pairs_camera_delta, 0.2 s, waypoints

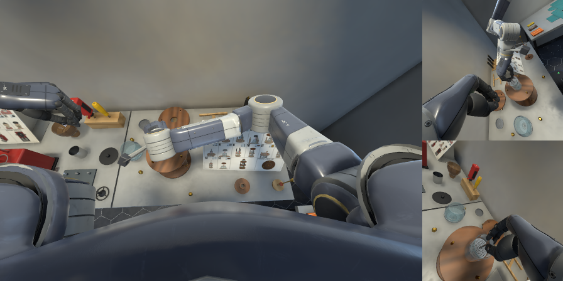R -206 5 597, -3 37 93, -54 -79 30, 6, tips 16 35 124, 24 56 126, 7 55 125, -10 43 56, -22 42 51. L -382 -53 421, 4 39 92, -92 37 -11, 0, tips 15 -42 124, 24 -50 125, 6 -50 125, -10 -41 61, -22 -40 55. Base. Head -3 66. Camera 828, 0 -41 -91

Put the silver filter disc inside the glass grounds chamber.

R: position x=+0 y=+15 z=+35 rotation rx=+0.6 ry=+0.3 rz=-0.1 grip=-6 thumb thumb_x=+1 thumb_y=+9 thumb_z=-3 index index_x=-1 index_y=-6 index_z=-2 middle middle_x=+0 middle_y=-2 middle_z=-1 ring ring_x=+0 ring_y=+0 ring_z=+0 little little_x=+1 little_y=-1 little_z=+1 | L: position x=+0 y=-1 z=+0 thumb thumb_x=+0 thumb_y=-4 thumb_z=-2 index index_x=-1 index_y=+2 index_z=-1 middle middle_x=+0 middle_y=+1 middle_z=-1 ring ring_x=+0 ring_y=+0 ring_z=+1 little little_x=+0 little_y=+0 little_z=+0 | base forward=+1 left=+0 turn_left=+0.0 | head pan=+0.1 tilt=-0.4
